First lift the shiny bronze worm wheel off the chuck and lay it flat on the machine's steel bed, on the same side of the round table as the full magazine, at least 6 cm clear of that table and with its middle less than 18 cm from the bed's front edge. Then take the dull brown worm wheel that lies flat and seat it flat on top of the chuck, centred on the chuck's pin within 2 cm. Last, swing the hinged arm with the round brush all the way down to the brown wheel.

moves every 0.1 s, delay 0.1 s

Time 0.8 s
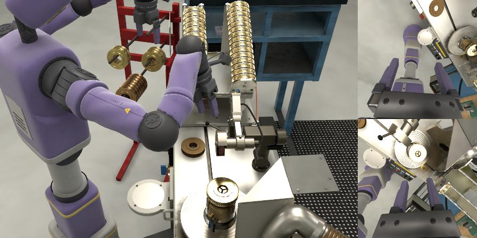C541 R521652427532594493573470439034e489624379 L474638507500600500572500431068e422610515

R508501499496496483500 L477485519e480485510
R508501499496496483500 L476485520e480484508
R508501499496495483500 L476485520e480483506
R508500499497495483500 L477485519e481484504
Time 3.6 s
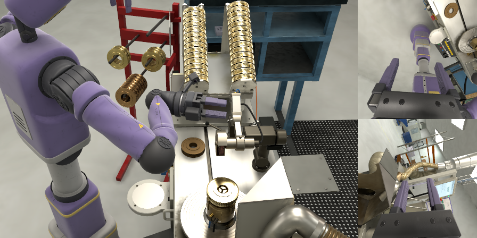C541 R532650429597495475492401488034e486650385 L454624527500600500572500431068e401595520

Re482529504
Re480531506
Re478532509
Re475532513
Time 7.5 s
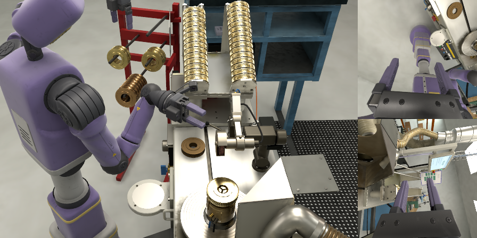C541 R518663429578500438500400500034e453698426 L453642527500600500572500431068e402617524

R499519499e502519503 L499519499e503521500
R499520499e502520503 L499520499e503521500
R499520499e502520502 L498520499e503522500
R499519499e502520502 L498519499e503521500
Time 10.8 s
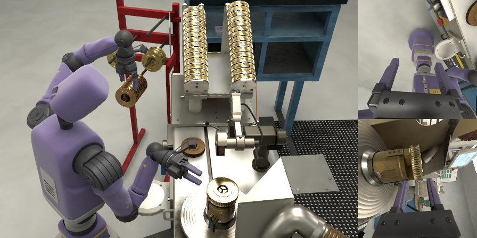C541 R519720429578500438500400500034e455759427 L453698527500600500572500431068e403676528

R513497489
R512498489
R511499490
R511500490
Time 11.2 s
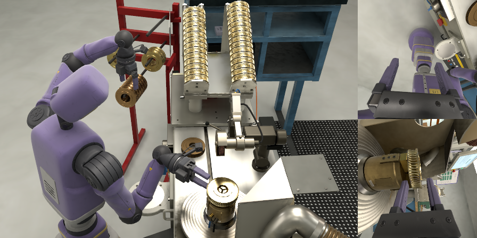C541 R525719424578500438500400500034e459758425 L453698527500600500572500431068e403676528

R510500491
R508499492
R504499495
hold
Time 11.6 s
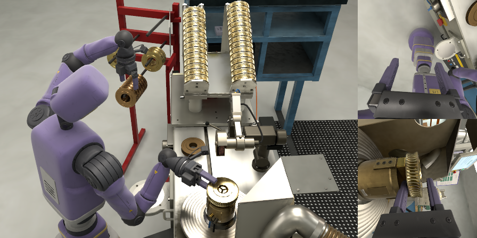C541 R529719421578500438500400500034e461758424 L453698527500600500572500431068e403676528

R499500499
R499500499500500500466
hold
hold
hold
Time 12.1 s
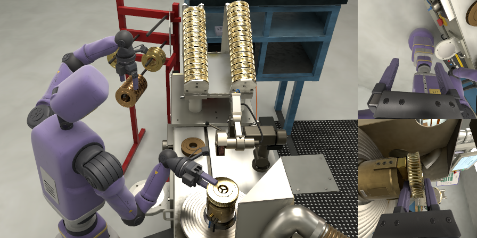C541 R529720421578500438500400500024e461758424 L453699527500600500572500431068e403676528

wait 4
R498497500
hold
hold
hold
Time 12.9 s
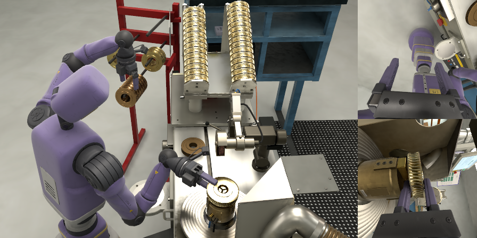C541 R529720421578501438501400499024e461758424 L453698527500600500572500431068e403676528

R498489500
R498481500
R498476500
R496477501
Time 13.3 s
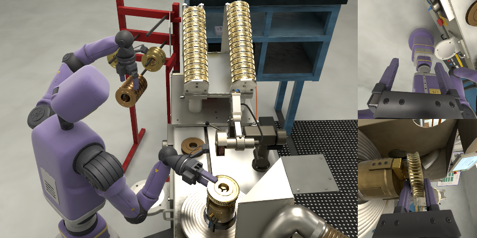C541 R529715421578502438502400499024e465756427 L453699527500600500572500431068e403676528

R488481504
R478488508499502498500
R468495514499503498500e490503508
R462500519498502498500
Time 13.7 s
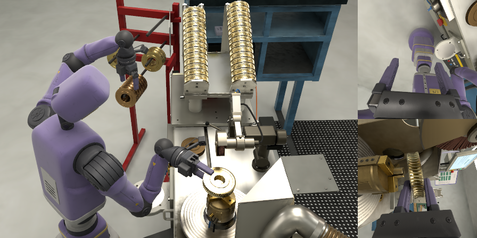C541 R522710424577502436502400499024e464756433 L453698527500600500572500431068e403676528

R465506524498500498500
R471513529499497498500
R478521533499493499500
R483525536499490499500
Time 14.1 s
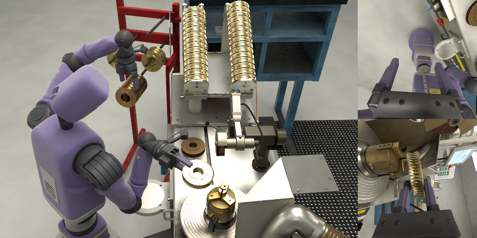C541 R508715436578501437501400499024e452758435 L453698527500600500572500431068e403676528

R485525536499489498500
R485524534499488498500e488503491
R486523532499486499500e495503490
R488521529499485499500e499502489
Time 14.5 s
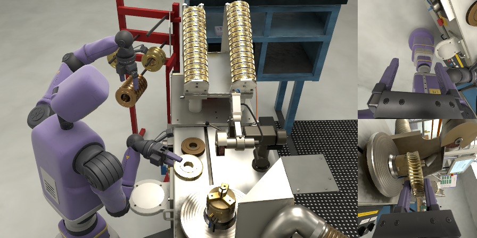C541 R501726452588501452501400499024e445759431 L453699527500600500572500431068e403676528

R488519527499485499500e502502488
R488517525500484498500e503502488
R488516524500483498500e501502488
R488516524499483498500e496501489
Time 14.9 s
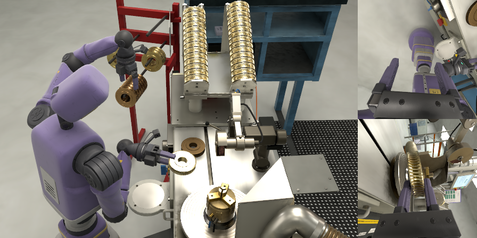C541 R496735464597501475501400499024e445760425 L453699527500600500572500431068e403676528

R488516523499483498500e495501490
R489516521500485499500
R492519514500489499500
R495522507500494498500
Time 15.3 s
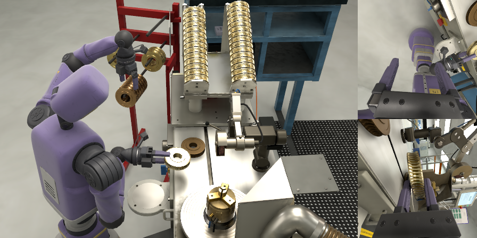C541 R491743474600501498501400500024e443760421 L453699527500600500572500431068e403676528

R497520502
R499515500
R499508499
hold
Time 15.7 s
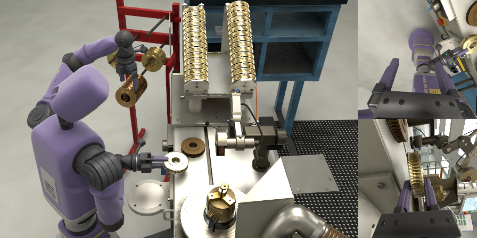C541 R491752476600501502501400500024e443760419 L453699527500600500572500431068e403676528

hold
hold
R500502499
R500507499
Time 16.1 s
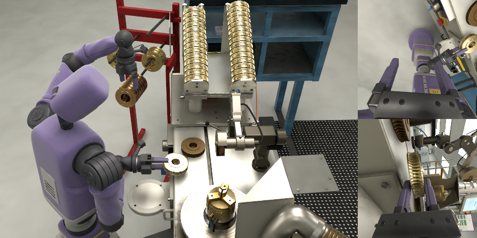C541 R491754476600501502501400500024e443760419 L453699527500600500572500431068e403676528

R499509499
R499509499500500498516
R499505499
hold
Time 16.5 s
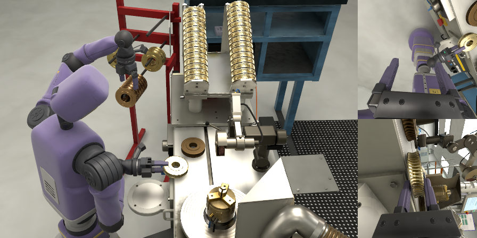C541 R490758476600500502500400500025e443760419 L453698527500600500572500431068e403676528

hold
hold
hold
hold
Re510500501
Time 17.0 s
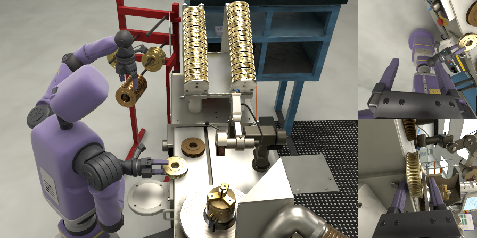C541 R490758476600499502499400500040e443760419 L453699527500600500572500431068e403676528

Re518500502
R497499499
R489499499
R483497498
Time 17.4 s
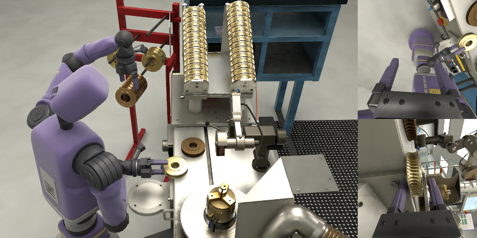C541 R488758476600500502500400500040e446761419 L453699527500600500572500431068e403676528

R482494498
R486491498
R496487498
R505486499
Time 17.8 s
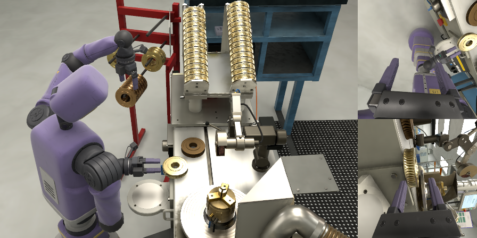C541 R483754475600500502500400500040e443761419 L453699527500600500572500431068e403676528

R512491499
R516497499
R519499499
R519500499
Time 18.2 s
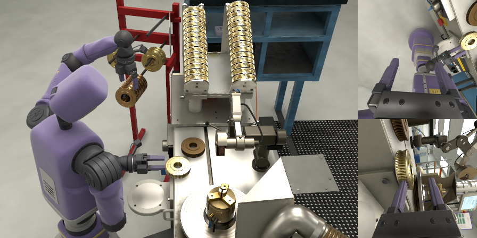C541 R489752476600500502500400500040e446761419 L452699527500600500572500431068e403676528

R518500499
R514500499
R508500498
hold
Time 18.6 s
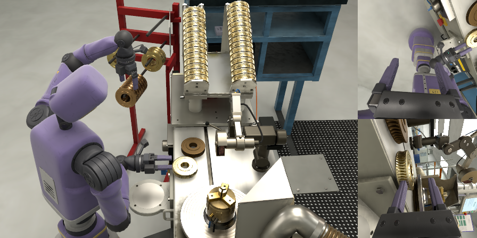C541 R495752476600500502500400500039e449760419 L453699527500600500572500431068e403676528

hold
R495491499
R492482500500500501500
R497481506501499504500
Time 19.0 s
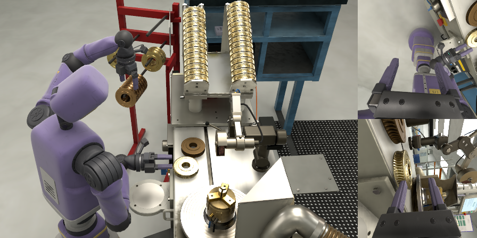C541 R493747476600502502502400500040e448760420 L453699527500600500572500431068e403676528

R506485513500499508500
R515490520500500513500
R522494525500500515500
R524496527500500516500e511489540
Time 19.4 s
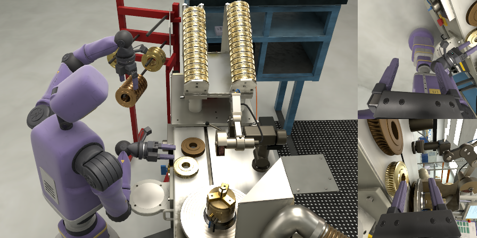C541 R501744486598521502521402500040e449759433 L453699527500600500572500431068e403676528

R524496527500500517500
R524496527500499517500
R523496527500499516500
R522497524500499515500
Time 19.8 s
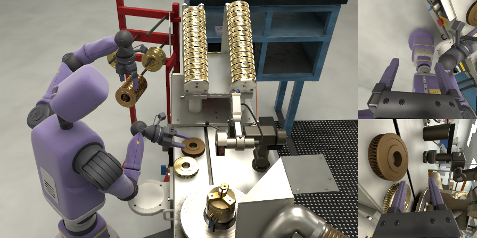C541 R512742498590544501544410501040e454751450 L453699527500600500572500431068e403676528

R519499519500499513500
R515504510500499507500
R512508503500500502500
R507505499
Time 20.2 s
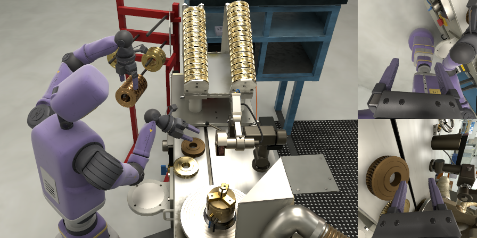C541 R518744503585553501553415501040e458746456 L453699527500600500572500431068e403676528

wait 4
R500500498
hold
R500500498
R500500498
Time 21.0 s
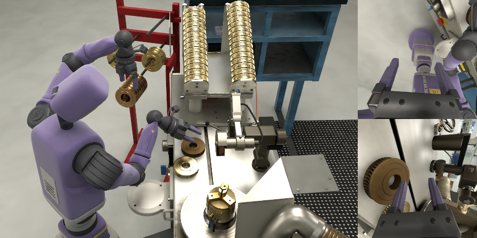C541 R518745503585552502552415501040e459746456 L453699527500600500572500431068e403676528

hold
R500499498
R500500498
R500506498
R501513499
R499514499
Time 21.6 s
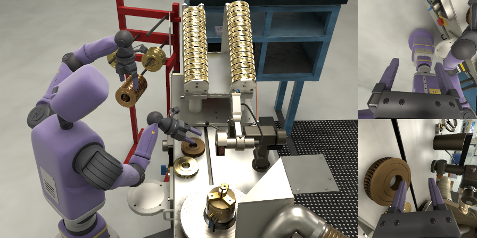C541 R519749503585552501552415501040e458747455 L453699527500600500572500431068e403676528

R495510498
R489505498e500503496
R483501498e502502496
R479500498500500501500e497502498
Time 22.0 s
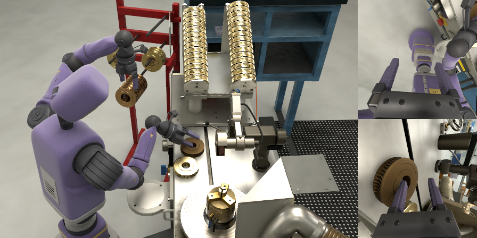C541 R513751502585552502552415501039e458749453 L453699527500600500572500431068e403676528

R479501498
R479501498
R479500498
R481500498
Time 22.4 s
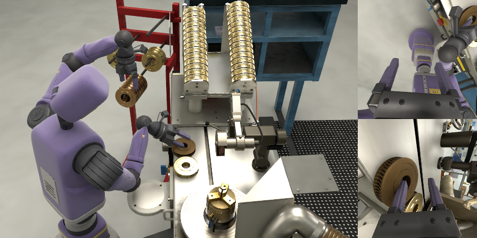C541 R505751502585553502553415501039e453750452 L453699527500600500572500431068e403676528

R484499498
R489493499500500499500
R492487499500500498500
R487490499501500493500
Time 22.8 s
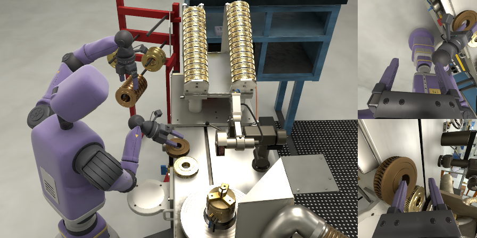C541 R500748502586551502551414501040e451750452 L453699527500600500572500431068e403676528

R480497498501500487500e497505493
R476501498501500484500e497506490
R474503498500500483500e498504492
R475505498500500483500e499503495
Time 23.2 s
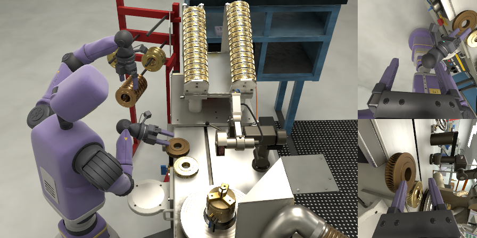C541 R490748502595531502531405501040e449753448 L453698527500600500572500431068e403676528

R478508499501500483500e500502497
R487515498501500484500e502502497
R496521498500500485500
R500519498500500489500
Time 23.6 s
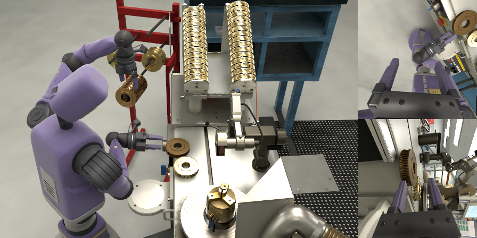C541 R483755502600504502504400500040e449754446 L453699527500600500572500431068e403676528

R501513499500500493500
R501507499
hold
hold
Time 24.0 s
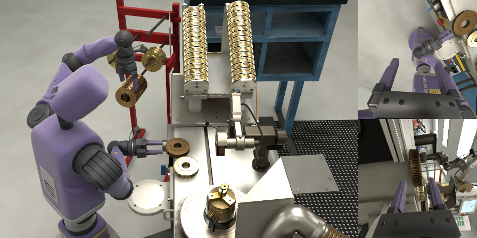C541 R484758502600500502500400500040e449754446 L453699527500600500572500431068e403676528

hold
R506499498
R512499499
R515499499
R514499499
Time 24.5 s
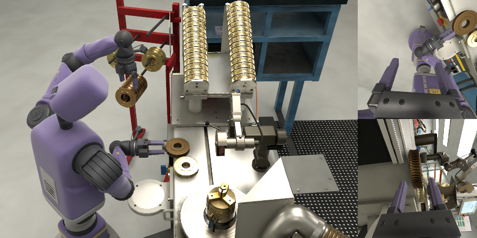C541 R488758502600500502500400500040e451754446 L453699527500600500572500431068e403676528

R513499499
R511499499
R506499499
hold
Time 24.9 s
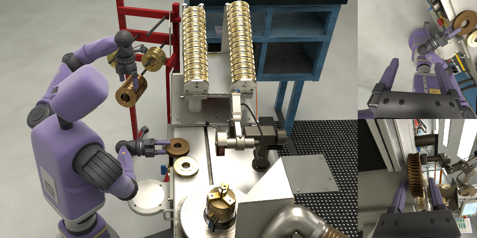C541 R492758502600500502500400500040e453754446 L453699527500600500572500431068e403676528

hold
R500499498500500500460
hold
hold
hold
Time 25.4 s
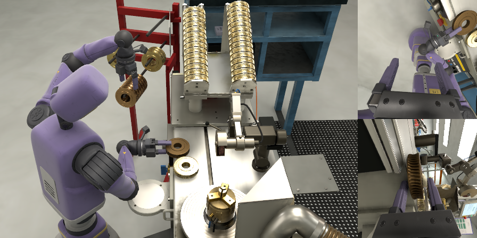C541 R493758502600500502500400501024e453754446 L453699527500600500572500431068e403676528

hold
hold
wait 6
R501487499
R503476498
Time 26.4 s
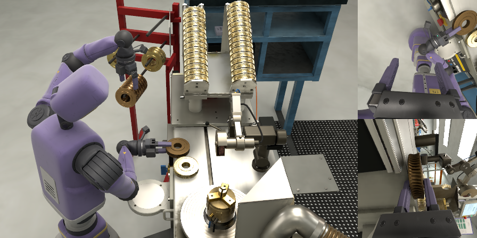C541 R493755503600502502502400501024e454754446 L453699527500600500572500431068e403676528

R504470496501501498500
R504466493501502497500
R505467486500505498500e499499501
R506471477500510498500e492501500
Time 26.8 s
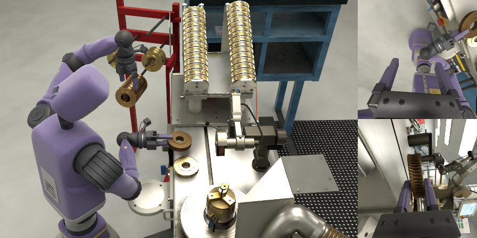C541 R495744499600502498502400500024e455754445 L453699527500600500572500431068e403676528

R506474468500514497500e492502498
R506475461500516497500e491503497
R507475458500518498500e493502498
R506475457500518498500e493501500
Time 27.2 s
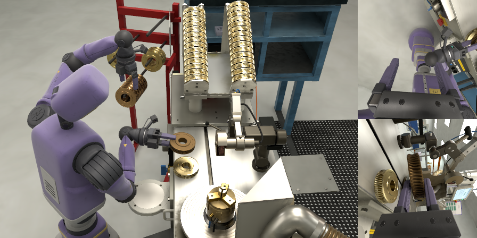C541 R498734484597502474502400500024e450755444 L453699527500600500572500431068e403676528

R506475457500516498500e498501498
R507476457500515498500e503501497
R508476456499514498500e500501497
R509477455499513498500e501502496
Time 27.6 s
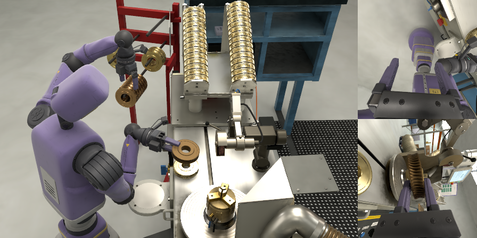C541 R502723462587502450502400499024e449756443 L453699527500600500572500431068e403676528

R509478454499511498500e508503493
R509479453499510498500e513503490
R510479453499509498500
R511480453498508498500
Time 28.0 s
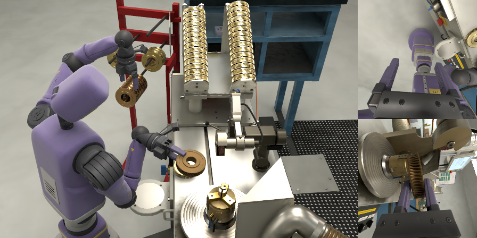C541 R508715441578502438502400499024e453757439 L453699527500600500572500431068e403676528

R513483459498506498500
R516487467499505498500
R519491475
R521494481498502498500e518499487
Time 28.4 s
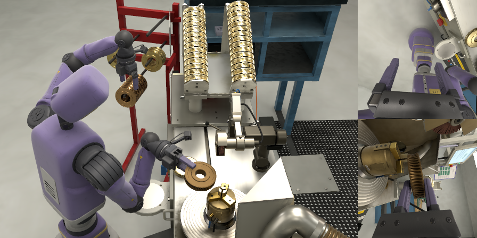C541 R515711428575502434502400498024e460756435 L453699527500600500572500431068e403676528

R524496486e518499488
R525498488e516497489
R522498491e513498491
R516498493
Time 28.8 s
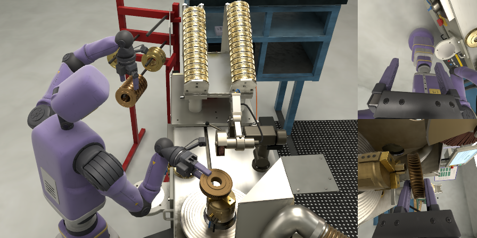C541 R526711421574502433501400499024e467755430 L453699527500600500572500431068e403676528

R508497497
R501497500
hold
hold
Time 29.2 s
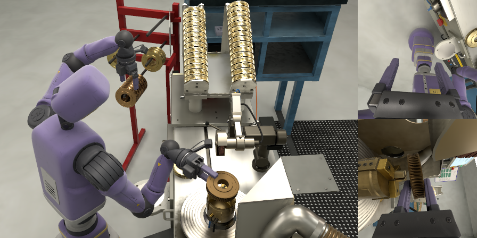C541 R528711421574502433501400499024e468755430 L453699527500600500572500431068e403676528

hold
R500498500
R501500502
R501501502
R500502501
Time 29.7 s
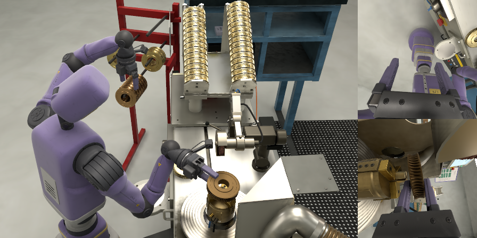C541 R529712421574502433501400499024e467755429 L453699527500600500572500431068e403676528

R499502500
R499502500
R498502500
R498503500498500498500
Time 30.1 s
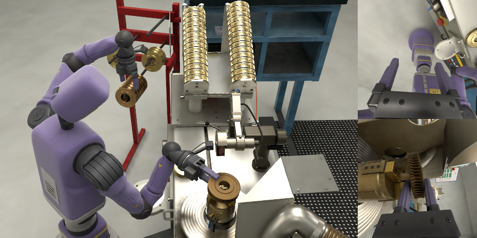C541 R530715421574501433501400499024e466756428 L453699527500600500572500431068e403676528

R498503500
R498502500
R498502500
R499502500
